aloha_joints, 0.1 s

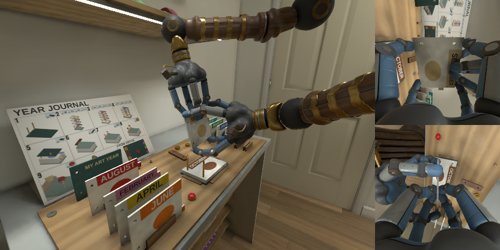R joints -6 28 -34 65 23 -104 74, 579 33 1023, -29 -4 -96, 77 -61 -21, 4, tips 0 -12 178, 13 1 178, 1 12 179, -11 -1 179. L joints -43 -10 -5 76 -88 -53 -27, 558 33 981, 95 13 -29, 11 72 68, 146, tips 0 86 179, 80 -2 179, 3 -79 179, -85 3 179. Torso joints 743. Base. Camera 249 504 1168, 59 -75 -30, -79 -61 -1
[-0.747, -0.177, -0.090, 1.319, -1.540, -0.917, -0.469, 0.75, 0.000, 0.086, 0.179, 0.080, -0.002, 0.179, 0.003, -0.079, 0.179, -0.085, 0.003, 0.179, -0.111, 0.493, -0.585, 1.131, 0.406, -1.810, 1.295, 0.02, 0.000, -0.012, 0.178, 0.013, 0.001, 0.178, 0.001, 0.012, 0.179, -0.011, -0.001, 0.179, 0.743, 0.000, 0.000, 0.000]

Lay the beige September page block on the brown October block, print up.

[-0.747, -0.177, -0.090, 1.318, -1.540, -0.917, -0.468, 0.67, 0.000, 0.079, 0.179, 0.068, 0.004, 0.179, -0.002, -0.071, 0.179, -0.073, -0.004, 0.179, -0.111, 0.496, -0.583, 1.135, 0.409, -1.815, 1.295, 0.01, 0.000, -0.013, 0.178, 0.014, 0.001, 0.178, 0.001, 0.013, 0.179, -0.012, -0.001, 0.179, 0.743, 0.000, 0.000, 0.000]
